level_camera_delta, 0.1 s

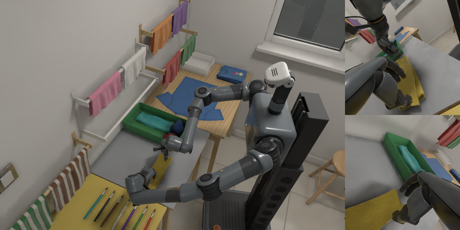R 40 1261 1016, 0 100 -6, -15 6 99, 49, tips 17 14 124, 27 80 124, 6 80 125, -16 80 121. L -34 1277 845, 6 98 18, -37 19 -91, 44, tips 17 -16 124, 26 -77 125, 6 -77 125, -15 -78 121. Base. Camera 1346, 5 68 73, 100 -7 0

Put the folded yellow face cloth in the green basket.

R497502501495514498501t500500500i500500500m500499500r500500500 L498507501498516500501t500500500i500499500m500501500r500500500 B500500500
